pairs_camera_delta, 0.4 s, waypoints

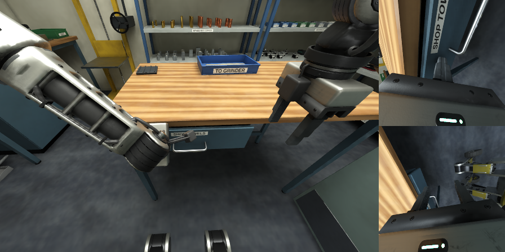R 209 4 280, 0 73 69, 5 68 -73, 60. L -84 52 441, -4 3 100, 3 100 -3, 0. Base. Head -3 43. Camera 1116, 0 -73 -68

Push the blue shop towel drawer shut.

R: position x=+0 y=+0 z=+1 | L: position x=+0 y=-6 z=+9 rotation rx=+0.0 ry=+0.1 rz=+0.0 | base forward=+0 left=+0 turn_left=+0.0 | head pan=+0.1 tilt=+0.0
